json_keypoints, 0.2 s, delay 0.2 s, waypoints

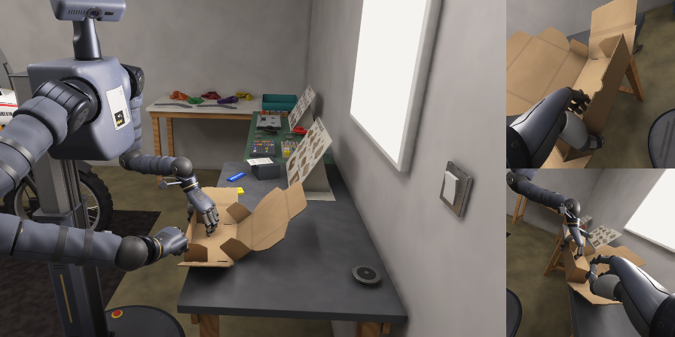R 313 -241 904, 6 46 -89, 41 80 44, 0, tips 33 78 94, 29 110 121, 5 40 64, -9 37 59, -22 38 54. L 338 40 819, -5 4 -100, -81 58 6, 66, tips 15 -9 124, 21 -95 125, 4 -85 125, -12 -82 122, -27 -84 109. Base. Camera 541 -1060 1487, -2 93 -37, 100 2 2
{"right": {"points": [305.2, -295.5, 1010.5, 308.8, -248.8, 899.6, 316.9, -232.7, 908.4], "thumb": [33.0, 78.3, 94.3], "index": [28.7, 110.2, 121.1], "middle": [5.2, 40.1, 63.8], "ring": [-9.5, 37.2, 58.6], "little": [-21.7, 37.6, 54.4]}, "left": {"points": [344.0, 35.9, 938.8, 303.2, 65.6, 821.6, 373.1, 15.0, 816.3], "thumb": [15.1, -8.6, 124.3], "index": [20.8, -94.9, 124.7], "middle": [3.9, -85.3, 124.5], "ring": [-12.3, -82.4, 121.5], "little": [-27.1, -83.9, 109.3]}, "base": [0.0, 0.0, 0.000]}

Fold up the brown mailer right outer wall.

{"right": {"points": [448.8, -204.7, 995.9, 403.7, -155.2, 895.8, 409.3, -137.8, 903.9], "thumb": [32.9, 78.1, 94.3], "index": [29.3, 110.5, 121.3], "middle": [5.2, 39.7, 64.8], "ring": [-9.5, 37.3, 58.6], "little": [-21.5, 37.7, 54.4]}, "left": {"points": [345.1, 36.6, 929.0, 300.8, 67.7, 814.0, 368.5, 19.4, 805.3], "thumb": [14.7, -9.5, 124.3], "index": [21.1, -90.3, 126.0], "middle": [3.7, -83.1, 125.2], "ring": [-12.4, -83.0, 121.5]}, "base": [0.0, 0.0, -0.001]}
